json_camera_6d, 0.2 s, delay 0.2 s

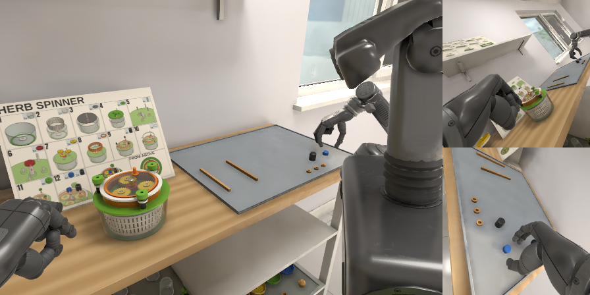R 408 -15 1090, -3 91 40, -99 -9 14, 42, tips 15 18 124, 23 75 125, 6 75 125, -10 40 66, -21 40 59. L -222 124 415, 10 29 95, -12 95 -27, 0, tips 21 -44 80, 18 -47 124, 6 -44 74, -10 -40 66, -22 -39 60. Base. Camera 467, 2 -91 -40
{"right": {"position": [0.408, -0.015, 1.090], "rotation": [-0.169, 0.394, -0.903, -0.985, -0.093, 0.144], "gripper": 0.042, "thumb": [0.015, 0.018, 0.124], "index": [0.023, 0.075, 0.125], "middle": [0.006, 0.075, 0.125], "ring": [-0.010, 0.040, 0.066], "little": [-0.021, 0.040, 0.059]}, "left": {"position": [-0.222, 0.124, 0.415], "rotation": [0.987, 0.086, -0.133, -0.120, 0.954, -0.274], "gripper": 0.000, "thumb": [0.021, -0.044, 0.080], "index": [0.018, -0.047, 0.124], "middle": [0.006, -0.044, 0.074], "ring": [-0.010, -0.040, 0.066], "little": [-0.022, -0.039, 0.060]}, "base": [0.000, 0.000, 0.000]}

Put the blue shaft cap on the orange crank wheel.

{"right": {"position": [0.408, -0.007, 1.093], "rotation": [-0.170, 0.396, -0.903, -0.985, -0.092, 0.145], "gripper": 0.042, "thumb": [0.015, 0.018, 0.124], "index": [0.023, 0.075, 0.125], "middle": [0.006, 0.075, 0.125], "ring": [-0.010, 0.041, 0.066], "little": [-0.021, 0.040, 0.060]}, "left": {"position": [-0.222, 0.124, 0.415], "rotation": [0.987, 0.087, -0.133, -0.121, 0.954, -0.274], "gripper": 0.000, "thumb": [0.021, -0.044, 0.080], "index": [0.018, -0.048, 0.125], "middle": [0.006, -0.043, 0.074], "ring": [-0.010, -0.041, 0.067], "little": [-0.022, -0.039, 0.059]}, "base": [0.000, 0.000, 0.000]}
